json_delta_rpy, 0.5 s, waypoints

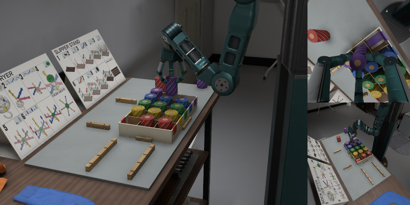R 331 -224 147, 0 -17 -99, -3 98 -17, 41, tips 0 -29 151, 24 14 151, -25 15 151. Base. Camera 341 1418 729, 4 -92 -39, -100 -3 -2

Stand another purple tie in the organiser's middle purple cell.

{"arm": {"position": {"x": 0.5, "y": 1.8, "z": -39.2}, "grip": 0.18, "thumb": {"thumb_x": 0.0, "thumb_y": 0.8, "thumb_z": 0.1}, "index": {"index_x": -3.3, "index_y": -3.9, "index_z": -1.3}, "middle": {"middle_x": 2.5, "middle_y": -0.5, "middle_z": -0.7}}, "base": {"forward": -0.1, "left": 0.0, "turn_left": 0.0}}
